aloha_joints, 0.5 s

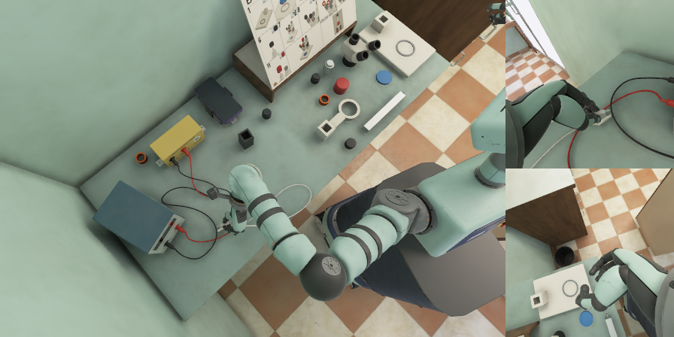R joints 140 93 -82 116 -120 121 -36, 528 -276 263, 72 35 -60, -27 -66 -70, 12, tips 14 22 91, 14 56 91, 5 37 62. L joints 73 131 -75 108 -129 117 -30, 296 649 67, 16 47 -87, 98 0 18, 2, tips 12 -31 104, 18 -44 106, 4 -46 105. Torso joints 91. Base. Camera 208 615 940, 24 -12 -96, -40 -91 1
[1.278, 2.279, -1.315, 1.877, -2.252, 2.046, -0.529, 0.02, 0.012, -0.031, 0.104, 0.018, -0.044, 0.106, 0.004, -0.046, 0.105, 2.447, 1.625, -1.429, 2.017, -2.099, 2.112, -0.624, 0.15, 0.014, 0.022, 0.091, 0.014, 0.056, 0.091, 0.005, 0.037, 0.062, 0.091, 0.000, 0.000, 0.000]

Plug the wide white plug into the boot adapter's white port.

[1.586, 2.277, -1.380, 1.703, -1.846, 1.700, -0.786, 0.00, 0.019, -0.068, 0.080, 0.015, -0.018, 0.089, 0.004, -0.033, 0.098, 2.447, 1.624, -1.430, 2.016, -2.099, 2.112, -0.625, 0.15, 0.014, 0.022, 0.091, 0.014, 0.056, 0.091, 0.005, 0.037, 0.062, 0.091, 0.000, 0.000, 0.000]
